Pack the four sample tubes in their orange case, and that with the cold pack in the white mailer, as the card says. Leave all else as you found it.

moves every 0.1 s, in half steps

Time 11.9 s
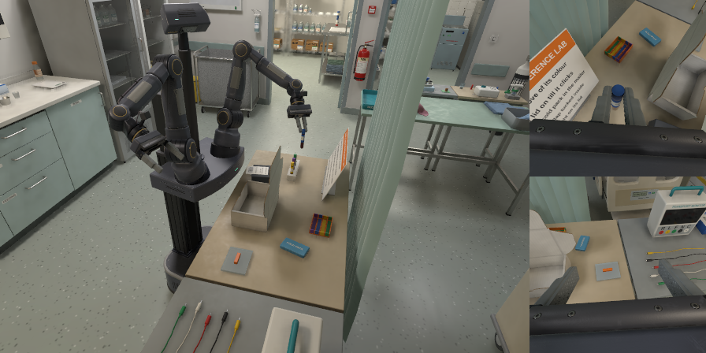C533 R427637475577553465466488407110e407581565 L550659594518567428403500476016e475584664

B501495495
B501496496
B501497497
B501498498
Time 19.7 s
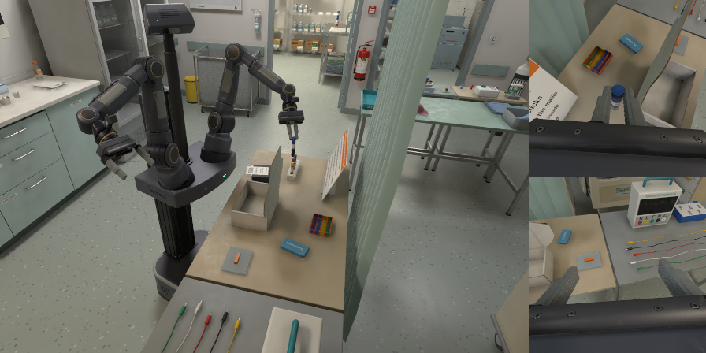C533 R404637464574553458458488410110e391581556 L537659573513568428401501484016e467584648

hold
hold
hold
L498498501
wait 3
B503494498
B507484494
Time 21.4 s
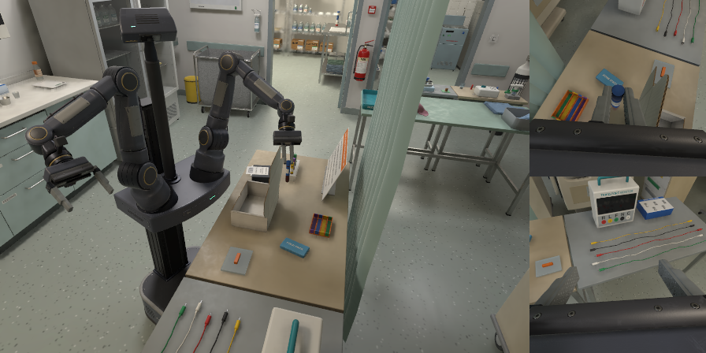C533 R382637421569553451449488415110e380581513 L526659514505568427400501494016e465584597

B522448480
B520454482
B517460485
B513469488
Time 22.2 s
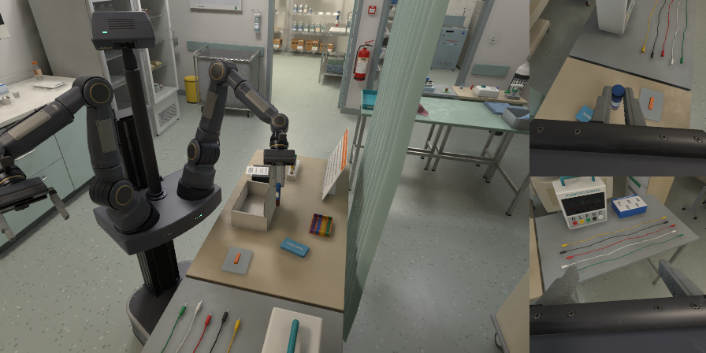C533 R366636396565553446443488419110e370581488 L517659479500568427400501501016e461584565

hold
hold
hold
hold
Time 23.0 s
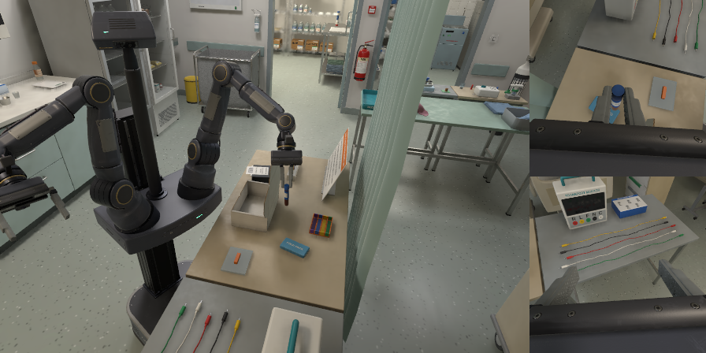C533 R366637396565553446443488419110e370581488 L526662481503578437400508504016e465584561

L587568537553504480500
L580586544558502482500
L571594549557502485500
L562602553559502488500
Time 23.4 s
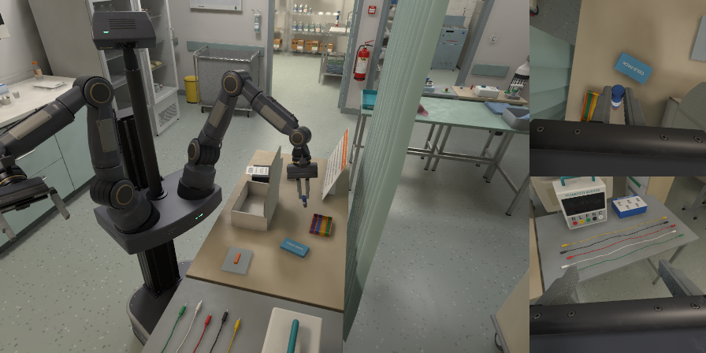C533 R366637396565553446443488419110e370581488 L544682491512596474402516512016e476588544

L552602551558502491500
L548604551557504495500
L548606551559504499500
L550604545560506501500
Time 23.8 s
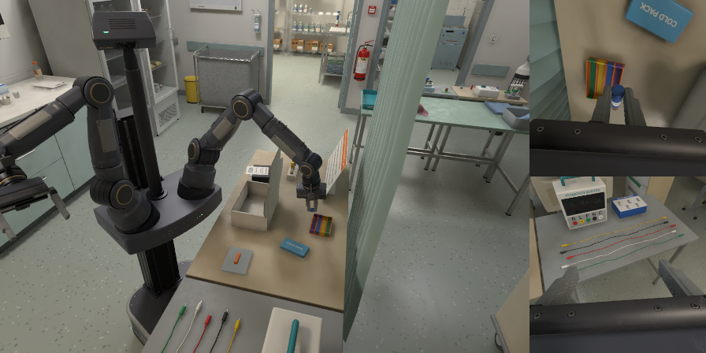C533 R367637396565553446443488419110e370581488 L555704501514597517403511521016e486599521

L551600538559508504500
L543584526548508504500
L531564514532506503500
L514534507516504501500
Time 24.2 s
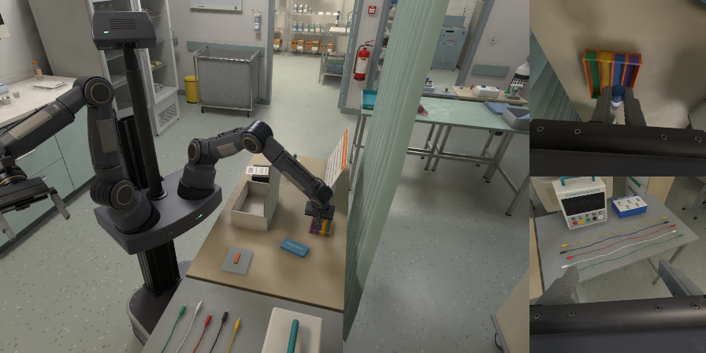C533 R367637395565553446443488419110e370581488 L563721506513588546404500528016e496622502

L503508503
L498498501
hold
L498502501500500500510
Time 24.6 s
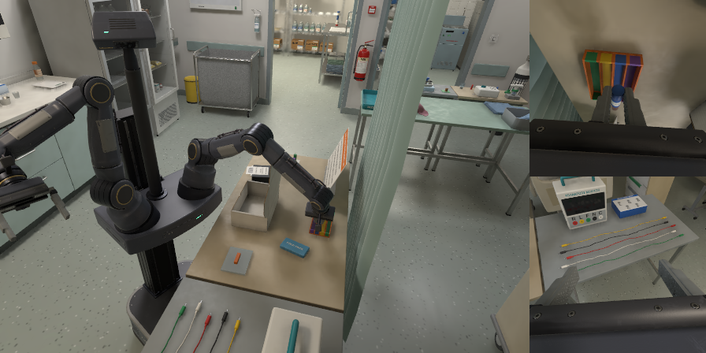C533 R366637396565553446443488419110e370581488 L564721506514588546404500528016e496624501

L499520503498498501500
L497538503496498502511
L497538503
L499526503
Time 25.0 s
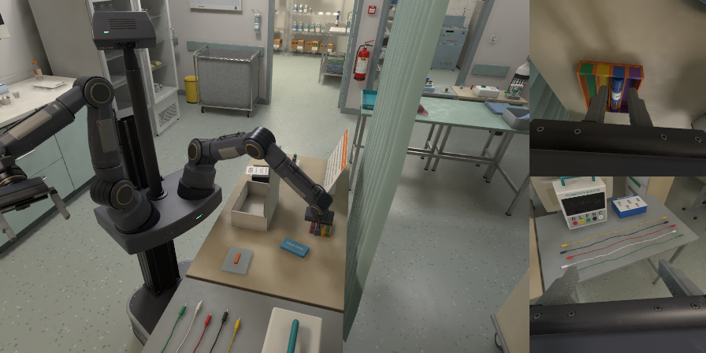C533 R367637396565553446443488419110e370581488 L563729506512588545404499527027e498627500

L500512500
hold
hold
hold
L499476503497500499500
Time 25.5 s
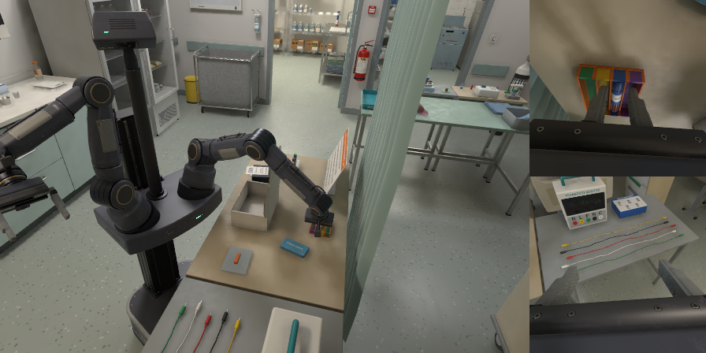C533 R366637396565553446443488419110e370581488 L564730506512588545404500527027e499628500

L500454509495498498511
L504448533484494494500
L511452561470486487500
L515454590457478483500
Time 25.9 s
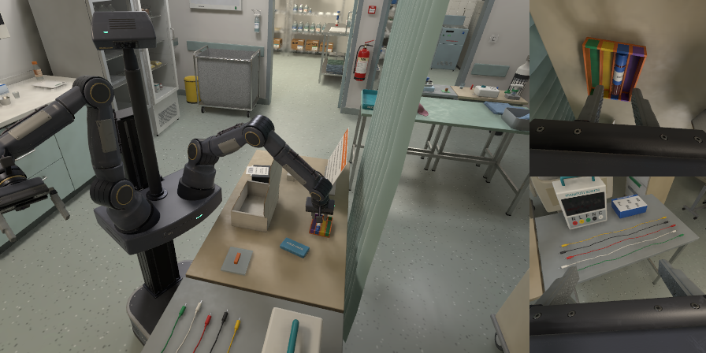C533 R366637395565553446443488419110e370581488 L565720513515593535403508522038e497616509

L516458605450472481500
L513462613446466483500
L509464615447464485500
L502466614449462486500
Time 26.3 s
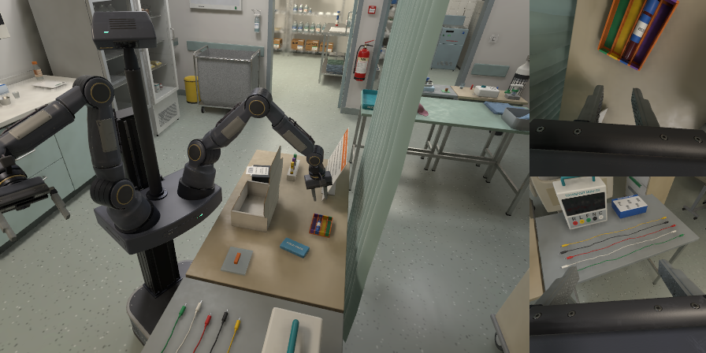C533 R367637396565553446443488419110e370581488 L568712536523597501403523492038e496602540

L497466618450458488500
L492468621453456489500
L486470623454456491500
L479476622459456492500
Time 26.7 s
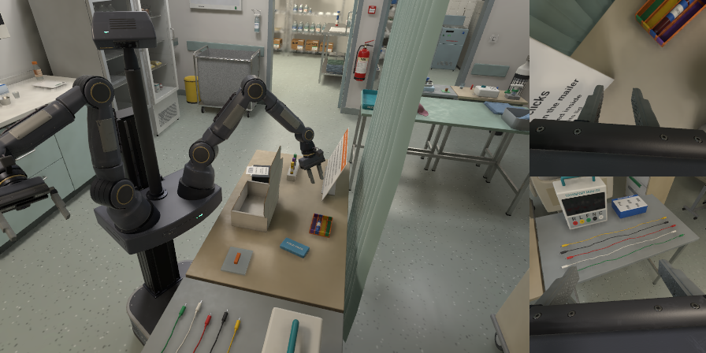C533 R367637396565553446443488419110e370581488 L567705562535591476414521453038e489599567

L475478622462454493500
L469480623464454493500
L464484622470456492500
L457488621474458492500
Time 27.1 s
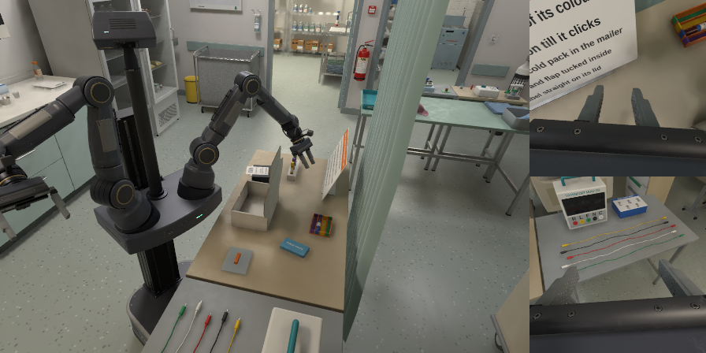C533 R367636396565553446443488419110e370581488 L561701589549581468436508423038e483599579

L453492617478460490500
L445496618482462491500
L441500615486464489500
L440506609490468487500
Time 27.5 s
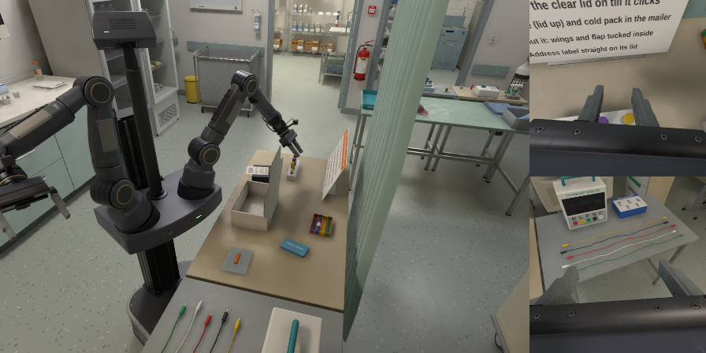C533 R366636396565553446443488419110e370581488 L550700615564572473461500408038e480601587

L440514603493472485500
L456520576497480488500
L474524549498486492500
L490514522
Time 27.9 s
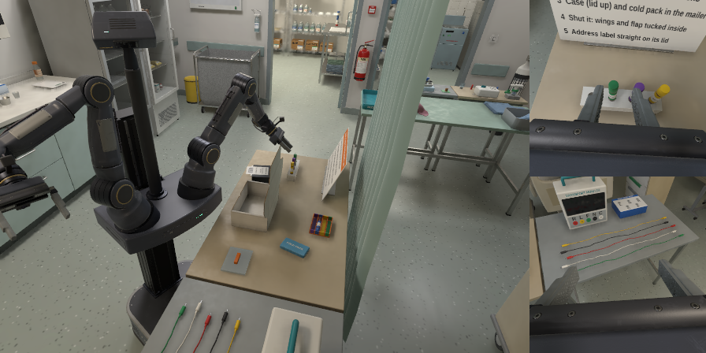C533 R366636396565553446443488419110e370581488 L540704633574565482477499403038e479606595

L496504506502498499500
hold
hold
hold
hold
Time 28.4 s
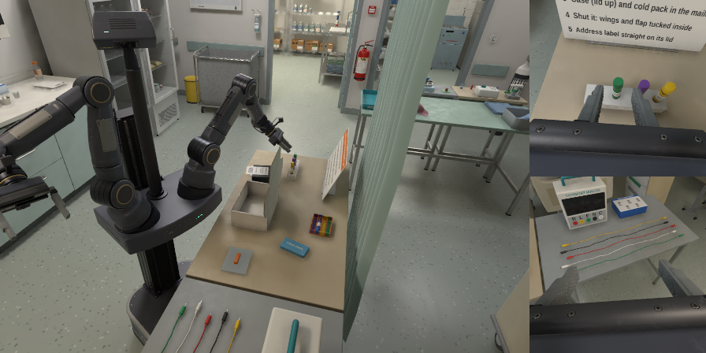C533 R366636396565553446443488419110e370581488 L540705634574565483478500403038e479607596

hold
L501498497
hold
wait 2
L513516494
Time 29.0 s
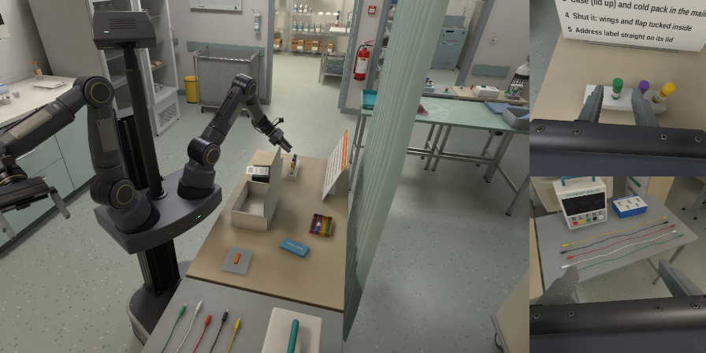C533 R366636396565553446443488419110e370581488 L540705633574565483477500403038e479607596

L526532490
L529534491500502500500
L523528494500502500462
L515518495
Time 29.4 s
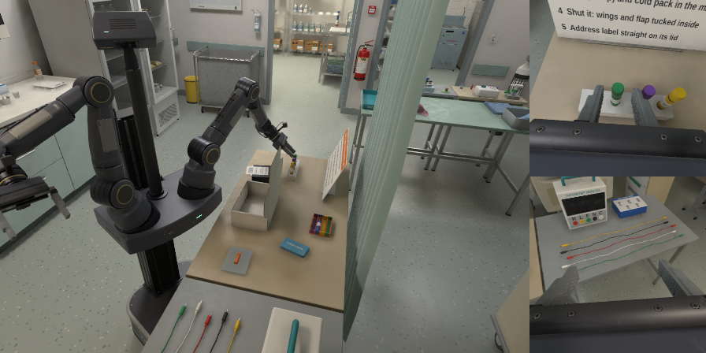C533 R367636396565553446443488419110e370581488 L546712632574565482477500403038e483612598

L509512496
hold
L499500498
hold
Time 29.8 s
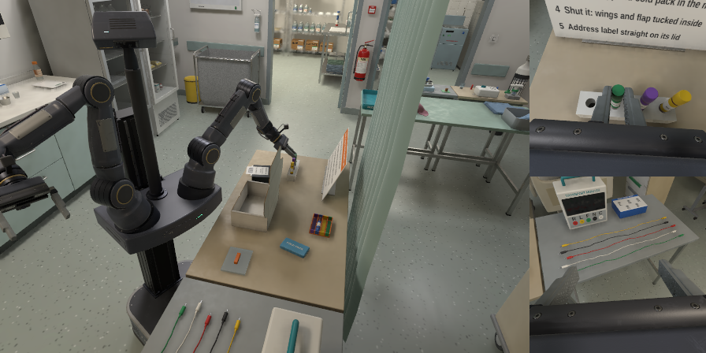C533 R366636396565553446443488419110e370581488 L547713631574565482476500403016e484613598

hold
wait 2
L497472499
L499446498
L504442489
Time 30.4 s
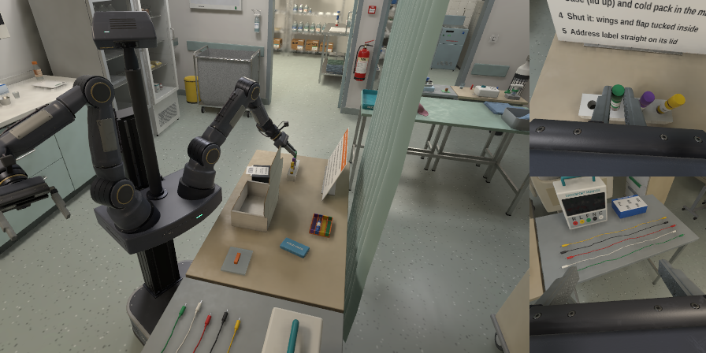C533 R367636396565553446443488419110e370581488 L547708632574565482477500403016e482610596

L515458475500506500500
L533472447502516504500
L547486416504524505500
L552496394507530506500
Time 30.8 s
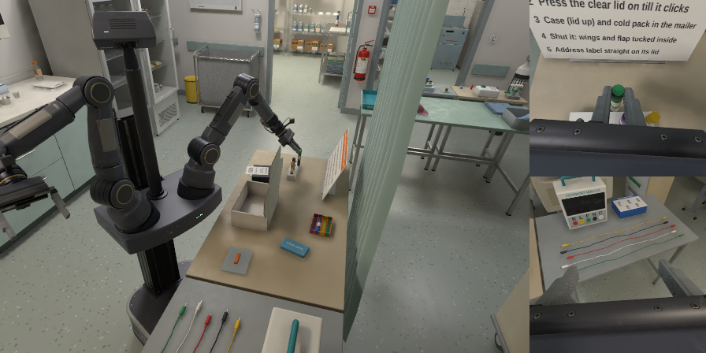C533 R366636396565553446443488419110e370581488 L554702620570567476466501406016e482605590

L547500388509534509500
L541500384511538510500
L534502383516540510500
L527504382521540512500
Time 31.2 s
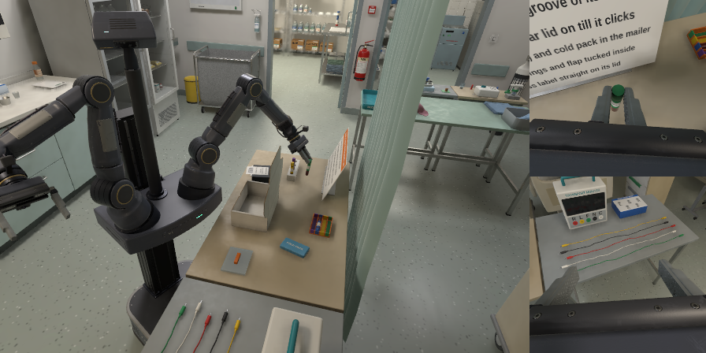C533 R367636396565553446443488419110e370581488 L563702595556575464441505419016e486603583

L522504380526540512500
L514504379530542513500
L509506381533542514500
L505506383537540514500
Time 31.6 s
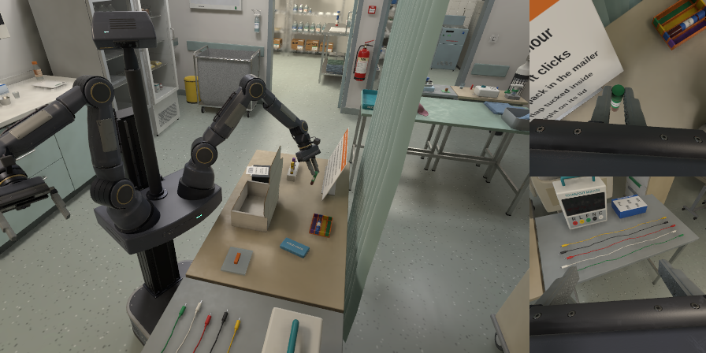C533 R367636396565553446443488419110e370581488 L567704569537587467419514444016e490600571

L504508384542538514500
L501510383545538512500
L499512384548540513500
L500512390548538513500e521516384
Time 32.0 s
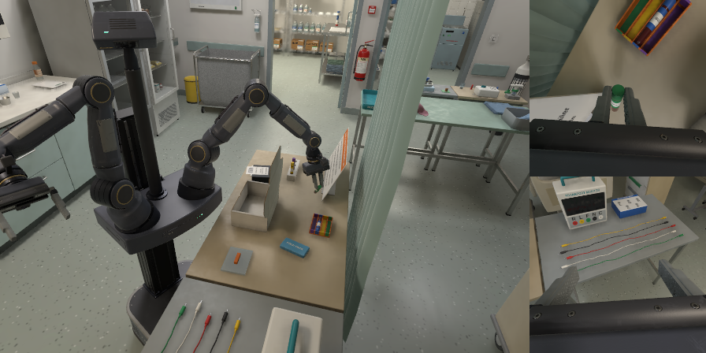C533 R367637396565553446443488419110e370581488 L568707544521597490405518475016e494600550

L501516387550536512500e521530374
L503520388552536511500
L509524395550534512500
L514532397547534511500
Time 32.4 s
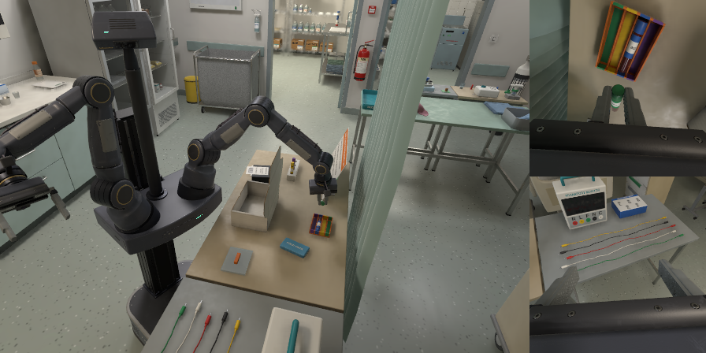C533 R367637396565553446443488419110e370581488 L569711520513596523401512508016e498610522

L520540405543532511500
L520542429530522508500
L516542453518514505500
L510526478508508503500
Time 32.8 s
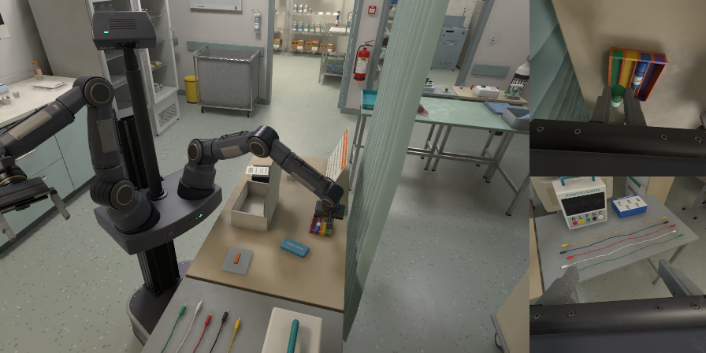C533 R367637395565553446443488419110e370581488 L573720503513589544404501527016e502629504

hold
hold
hold
hold
hold
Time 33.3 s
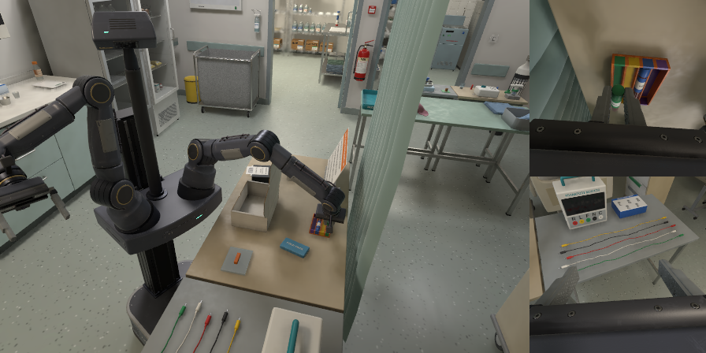C533 R366637396565553446443488419110e370581488 L574721502513589544404500528016e502631503

L499498503
hold
L497498503
L499498503
hold
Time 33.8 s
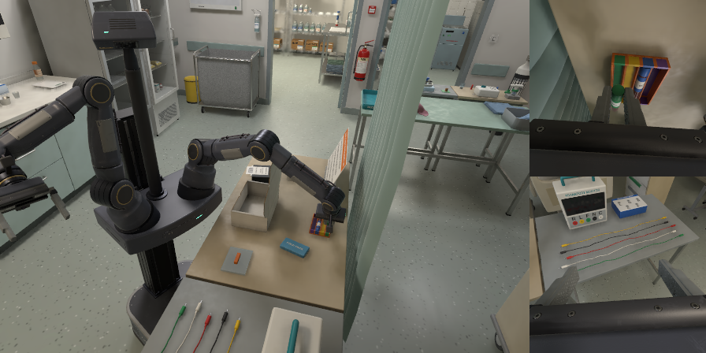C533 R366637396565553446443488419110e370581488 L574721503513589544404500528016e502631503

hold
L500520504498500501510
L501540506498498501500
L500542504499498503500
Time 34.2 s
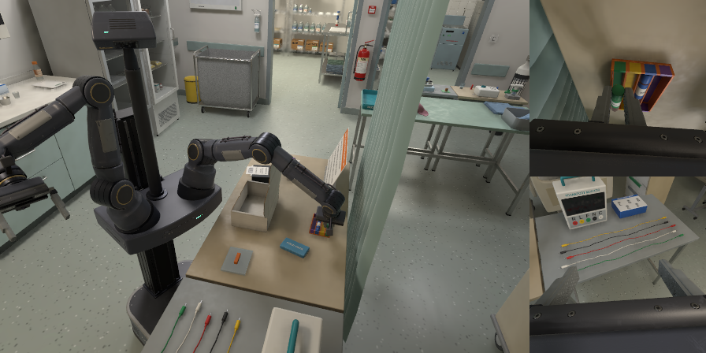C533 R367637396565553446443488419110e370581488 L574727503512589544404500527016e504634503

L498528501
L498512501
hold
hold
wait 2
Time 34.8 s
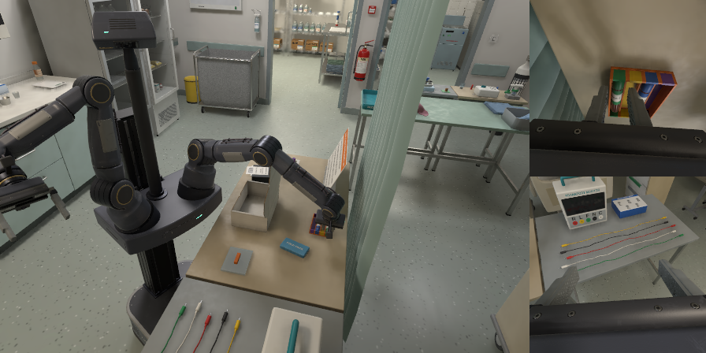C533 R367637396565553446443488419110e370581488 L574730503512589544404499528026e505636503

L499476503
L499452507497498497512
L498444529486496493500
L496444557473490488500
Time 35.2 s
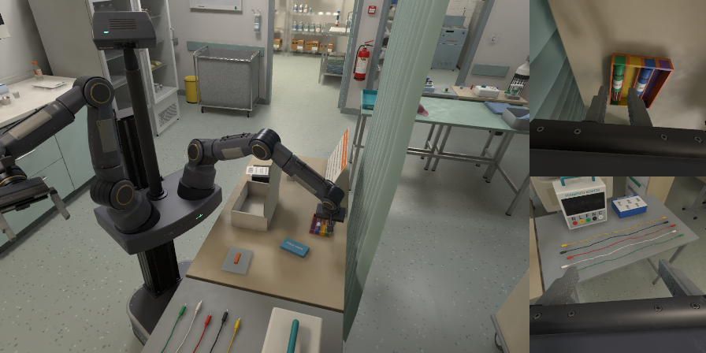C533 R367637395565553446443488419110e370581488 L574722506513591540404503526026e503628506

L496448581460484485500
L494450596452480482500
L492452607448474482500
L490456608444470484500
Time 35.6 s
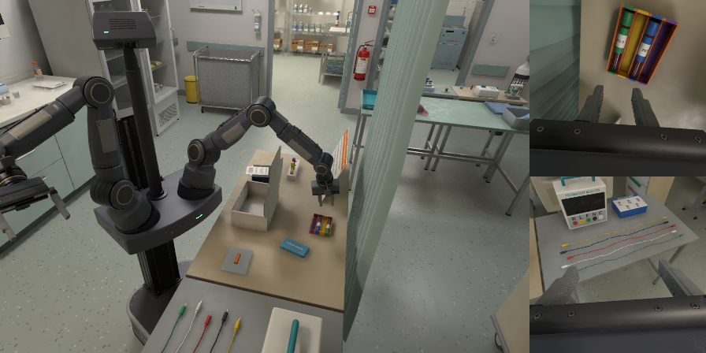C533 R367637396565553446443488419110e370581488 L573711526522597509402521507038e499606531

L490462606448466487500
L487462610449464490500
L483466611450462492500
L480468613451460494500
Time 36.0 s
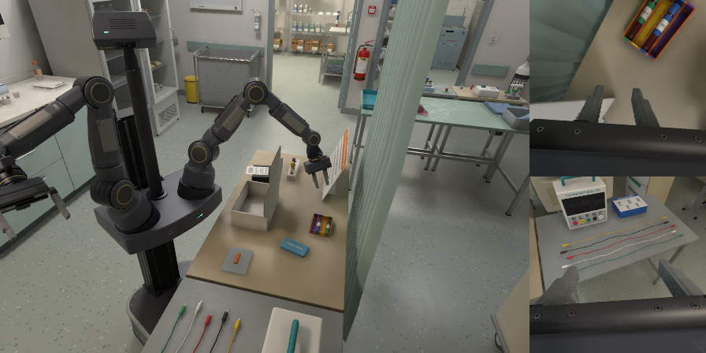C533 R367637396565553446443488419110e370581488 L570703550531593479408525471038e492599561

L476474615454456495500
L470478617456454496500
L465484615462454498500
L462486617466454498500
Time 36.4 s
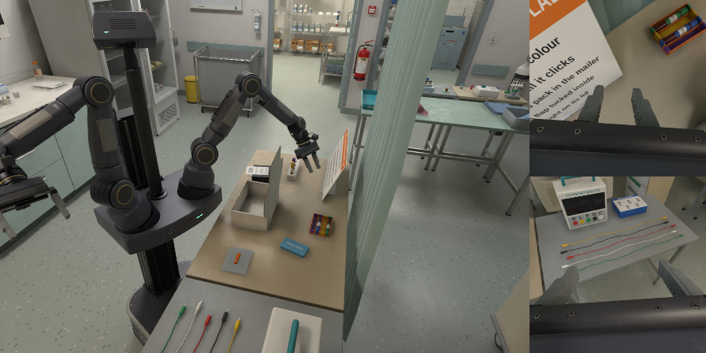C533 R367636396565553446443488419110e370581488 L564698575544582463424512436038e484598576

L455492613472454497500
L447498615476454496500
L439502612482456495500
L433506608488458492500
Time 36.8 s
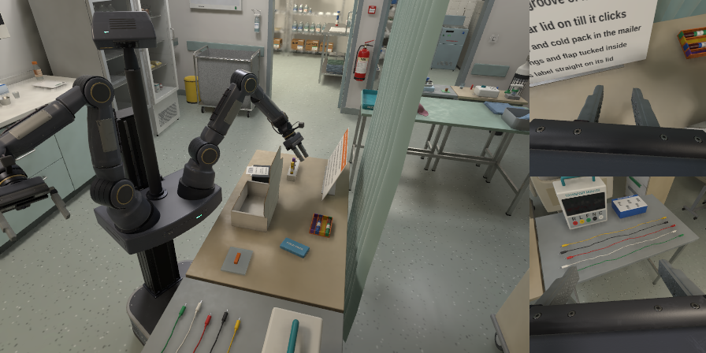C533 R367636396565553446443488419110e370581488 L554698600559574466451500413038e479598583

L430514601493462490500
L432520591498466490500
L444524570498474492500
L463524548502482495500e495514527
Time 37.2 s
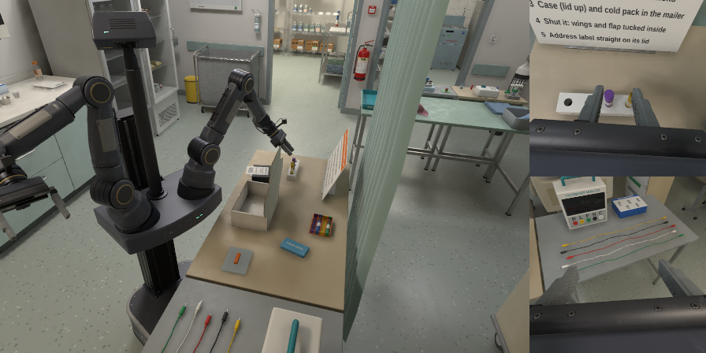C533 R366636396565553446443488419110e370581488 L540702620571568480474499403038e477600588

L482516524501490497500
hold
hold
hold
hold
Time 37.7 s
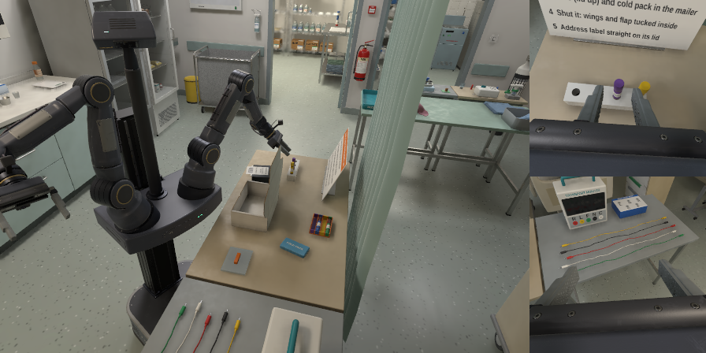C533 R366636396565553446443488419110e370581488 L538704623572567484478500402038e476601591

L499500498
L500500496
hold
hold
hold
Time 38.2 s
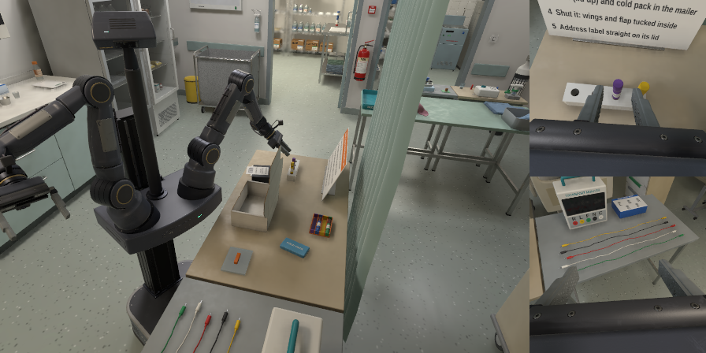C533 R366636396565553446443488419110e370581488 L538704622572567484478500402038e476601590

L511516495
L522534490502502499500
L524538491
L522530494500500500462
